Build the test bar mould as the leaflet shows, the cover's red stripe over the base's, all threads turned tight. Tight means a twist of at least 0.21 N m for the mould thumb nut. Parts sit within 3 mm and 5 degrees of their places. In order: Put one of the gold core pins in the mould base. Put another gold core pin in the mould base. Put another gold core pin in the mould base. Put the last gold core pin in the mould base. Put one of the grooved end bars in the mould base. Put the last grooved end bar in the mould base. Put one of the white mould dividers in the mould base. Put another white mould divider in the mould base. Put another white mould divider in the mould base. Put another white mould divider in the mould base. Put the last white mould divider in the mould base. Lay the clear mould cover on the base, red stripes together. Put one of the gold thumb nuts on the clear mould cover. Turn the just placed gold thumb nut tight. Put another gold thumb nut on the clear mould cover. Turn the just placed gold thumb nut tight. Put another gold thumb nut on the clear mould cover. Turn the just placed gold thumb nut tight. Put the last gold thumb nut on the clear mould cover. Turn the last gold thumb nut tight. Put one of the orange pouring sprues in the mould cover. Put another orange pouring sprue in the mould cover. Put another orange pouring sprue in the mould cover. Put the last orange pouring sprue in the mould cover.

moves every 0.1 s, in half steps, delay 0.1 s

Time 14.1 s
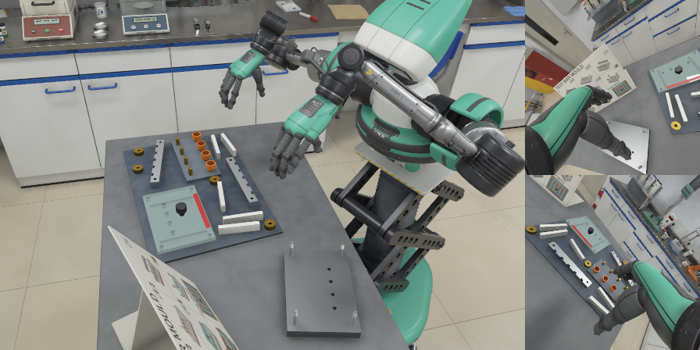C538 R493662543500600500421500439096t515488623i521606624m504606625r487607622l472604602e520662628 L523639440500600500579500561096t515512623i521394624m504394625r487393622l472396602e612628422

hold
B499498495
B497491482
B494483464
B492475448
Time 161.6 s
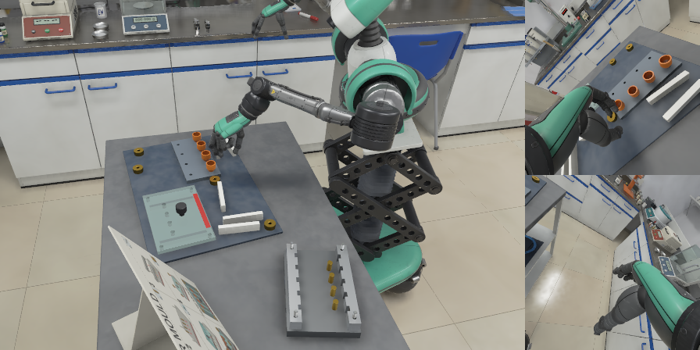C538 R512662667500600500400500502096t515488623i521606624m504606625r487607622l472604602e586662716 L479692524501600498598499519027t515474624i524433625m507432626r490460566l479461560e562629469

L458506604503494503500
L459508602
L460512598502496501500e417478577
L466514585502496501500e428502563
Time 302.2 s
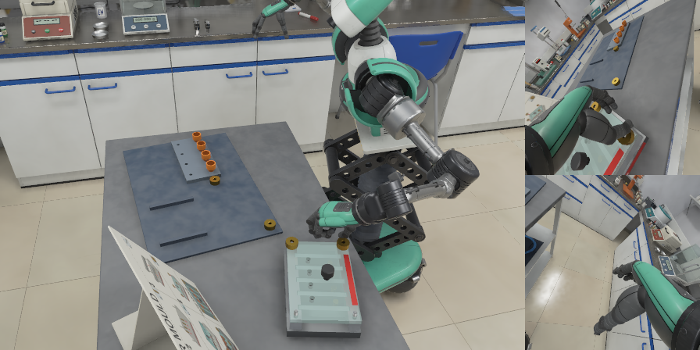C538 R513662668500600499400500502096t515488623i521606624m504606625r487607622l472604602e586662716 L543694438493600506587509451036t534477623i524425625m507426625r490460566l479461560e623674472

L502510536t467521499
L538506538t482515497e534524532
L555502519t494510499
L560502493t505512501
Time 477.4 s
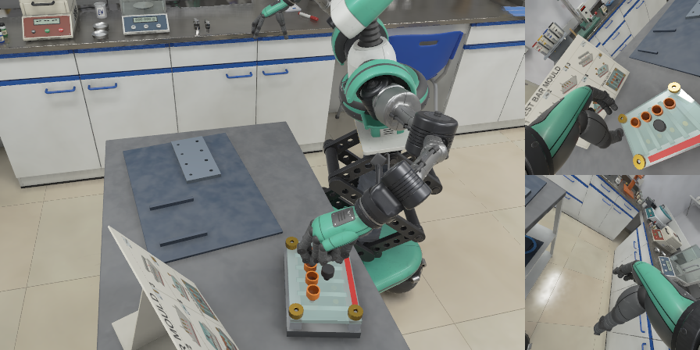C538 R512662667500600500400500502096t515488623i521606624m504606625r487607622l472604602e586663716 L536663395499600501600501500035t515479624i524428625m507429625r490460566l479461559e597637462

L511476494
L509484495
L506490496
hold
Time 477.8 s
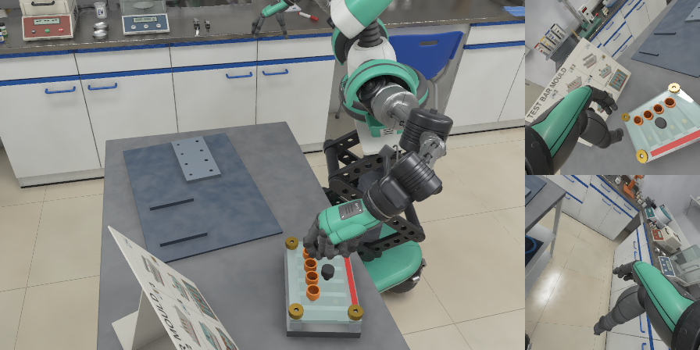C538 R512662667500600500400500502096t515488623i521606624m504606625r487607622l472604602e586662716 L538659394499600501600501500035t515479624i524428625m507429625r490460566l479461559e594636462

hold
hold
hold
hold
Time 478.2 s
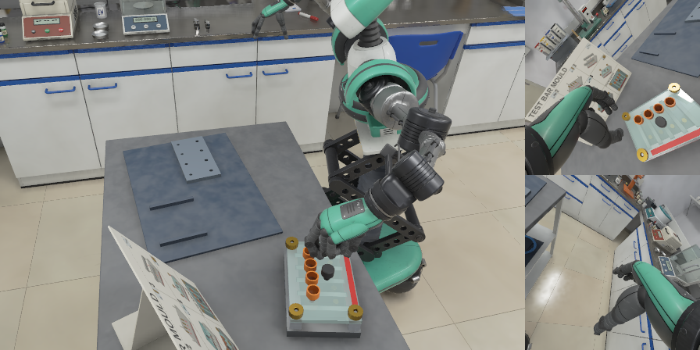C538 R512662667500600500400500502096t515488623i521606624m504606625r487607622l472604602e586663716 L538659394499600501600501500035t515479624i524428625m507429625r490460566l479461559e594636462

hold
hold
hold
hold
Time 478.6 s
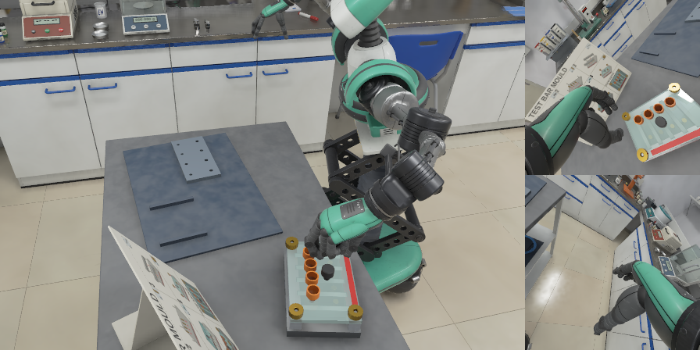C538 R512662667500600500400500502096t515488623i521606624m504606625r487607622l472604602e586663716 L538659394499600501600501500035t515479624i524428625m507429625r490460566l479461559e594636462

hold
hold
hold
hold
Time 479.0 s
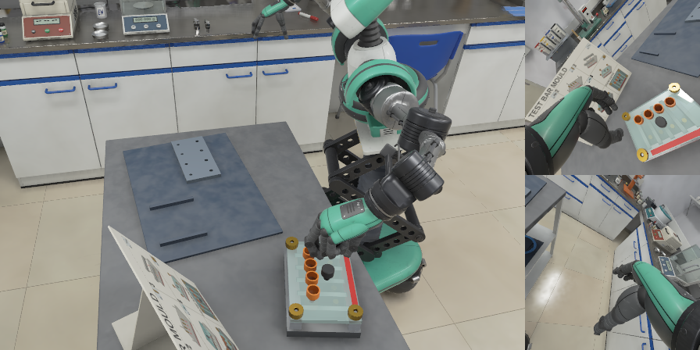C538 R512662667500600500400500502096t515488623i521606624m504606625r487607622l472604602e586663716 L538659394499600501600501500035t515479624i524428625m507429625r490460566l479461559e594636462

done
